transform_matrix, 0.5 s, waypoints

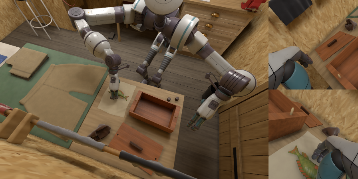R 677 -6 824, -1 1 -100, 87 49 0, 71, tips 21 12 153, 30 103 155, 5 104 154. L 594 518 1016, 0 0 -100, -100 0 0, 119, tips 21 13 152, 30 -130 154, 6 -130 154. Camera 974 356 1690, -40 -27 -88, -59 81 2
right matrix: -0.486 0.874 -0.006 0.677 0.874 0.486 0.006 -0.006 0.008 -0.002 -1.000 0.824; gripper: 0.071; thumb: 0.021 0.012 0.153; index: 0.030 0.103 0.155; middle: 0.005 0.104 0.154
left matrix: 0.000 -1.000 0.000 0.594 -1.000 0.000 0.000 0.518 0.000 0.000 -1.000 1.016; gripper: 0.119; thumb: 0.021 0.013 0.152; index: 0.030 -0.130 0.154; middle: 0.006 -0.130 0.154

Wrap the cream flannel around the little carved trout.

right matrix: -0.485 0.874 -0.006 0.677 0.874 0.486 0.006 -0.006 0.008 -0.002 -1.000 0.864; index: 0.030 0.104 0.155; middle: 0.005 0.104 0.155
left matrix: 0.000 -1.000 0.000 0.600 -1.000 0.000 -0.001 0.485 0.001 0.000 -1.000 1.011; gripper: 0.091; thumb: 0.022 -0.003 0.153; index: 0.030 -0.113 0.155; middle: 0.006 -0.112 0.154
